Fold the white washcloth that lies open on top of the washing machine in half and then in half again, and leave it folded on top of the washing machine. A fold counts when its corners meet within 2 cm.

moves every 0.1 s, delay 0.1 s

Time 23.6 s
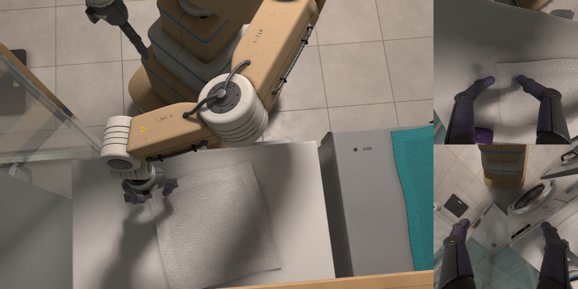C577 R451718361500600500576500435126t500426646i500574647e415639398 L466764282504599486596500529039t500528646i500473647e509671304

L501506501499500500500
L501506501
L501506501
L500507501
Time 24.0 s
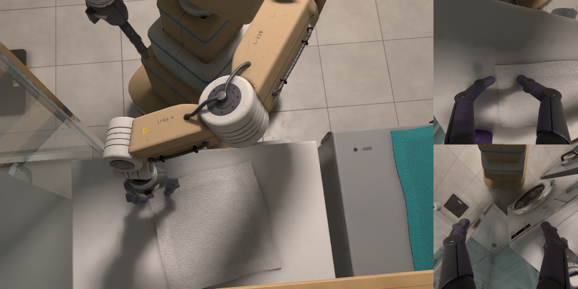C577 R451718361500600500576500435126t500426646i500574647e415639398 L466766282504599485596500529039t500528646i500473647e509673304

L500507501
L500507502
L500500501
hold
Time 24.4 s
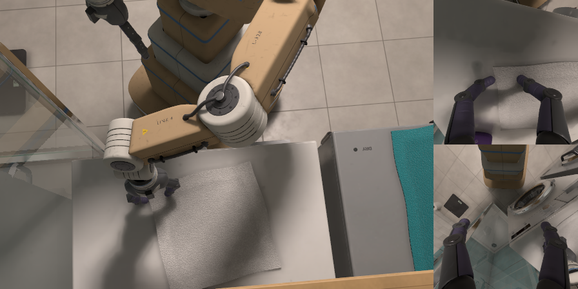C577 R451718361500600500576500435126t500426646i500574647e415639398 L466768282505599485596500529039t500528645i500473647e509674304

hold
Lt500500501
hold
hold
L501501502t500495500i500505500
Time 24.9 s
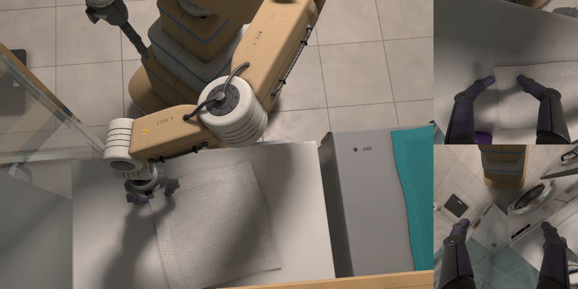C577 R451718361500600500576500435126t500426646i500574647e415639398 L466767282505599485596500529039t500528646i500472647e509674304

L502501502t500494500
L503501502t500494500i500505500
L503501502t500494500i500505500
L503502502t500494500i500505500
